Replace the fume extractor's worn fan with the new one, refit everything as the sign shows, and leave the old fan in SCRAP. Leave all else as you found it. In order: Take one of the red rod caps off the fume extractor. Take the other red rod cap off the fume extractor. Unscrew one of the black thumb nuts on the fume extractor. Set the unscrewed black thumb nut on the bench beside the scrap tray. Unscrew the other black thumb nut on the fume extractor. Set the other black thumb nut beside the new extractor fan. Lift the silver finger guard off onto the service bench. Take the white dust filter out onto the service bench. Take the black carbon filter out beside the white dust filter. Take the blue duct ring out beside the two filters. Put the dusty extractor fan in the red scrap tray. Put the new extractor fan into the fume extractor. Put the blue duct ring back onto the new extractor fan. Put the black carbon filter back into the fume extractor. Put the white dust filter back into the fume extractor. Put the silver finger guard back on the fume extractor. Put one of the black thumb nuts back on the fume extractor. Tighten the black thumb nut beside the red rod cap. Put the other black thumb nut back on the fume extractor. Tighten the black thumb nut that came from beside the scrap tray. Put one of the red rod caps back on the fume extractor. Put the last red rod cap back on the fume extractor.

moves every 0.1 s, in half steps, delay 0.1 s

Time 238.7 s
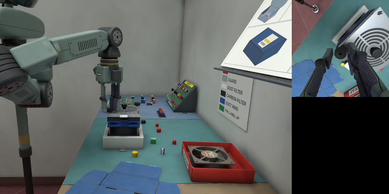C512 R469554449500600500561500579032e416517380

R500500500500388500500e503502500
R500500500500388500500e506508498
R500500500500388500500e515520497
R500500500500404500485e509512499
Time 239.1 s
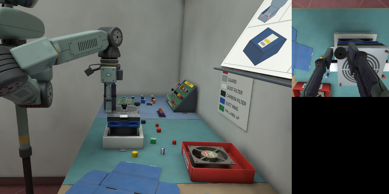C512 R469554449500600500484500599032e416518380

R500500500500480500500
R500500500500560500500e464448511
R500498500500604500500
R498498501500612500500e474460511
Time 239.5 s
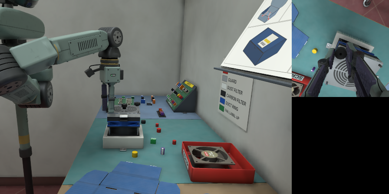C512 R469554449500600500466500594024e414515381

R498498501500616500500e492488503
R498498501500614500492e500500500
R500498500500612500500e506506498
R501498502500614500500e503500500
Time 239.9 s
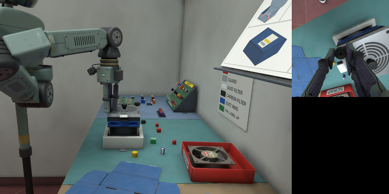C512 R469554449500600500544500590024e411510382

R501498502500612500500e498494501
R501498502500612500500e498496501
R500498500500610500500e500500500
R500498500500610500500e504506499
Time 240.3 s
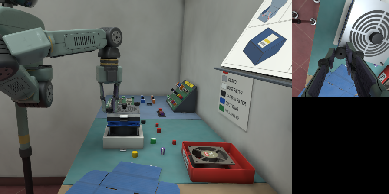C512 R469554449500600500596500528023e411510382

R500498500500612500500e503500500
R502498499500614500500e498496501
R502498499500614500500e498496501
R502498499500612500500e504506499
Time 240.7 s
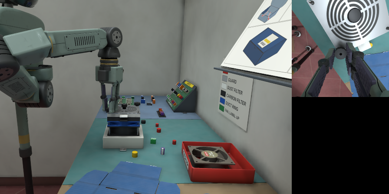C512 R469554449500600500586500449023e411510382

R502498499500612500500e504504499
R502498499500612500500e498496501
R502498499500612500500e494492502
R500498497500614500500e497498500
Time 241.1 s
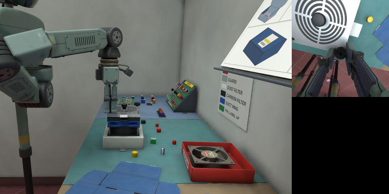C512 R469554449500600500523500403023e411510382

R500498497500612500500e502508496
R499498498500612500500e503506498
R499498498500614500500e496496501
R499498498500614500500e491492501
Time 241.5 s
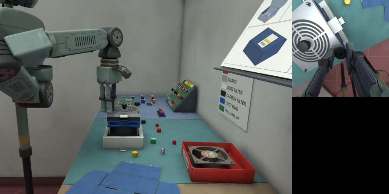C512 R469554449500600500445500417023e412510382

R499498498500616500500e497500500
R499498498500612500500e502508496
R499498498500614500500e497498500
R499498498500604500500e491492501
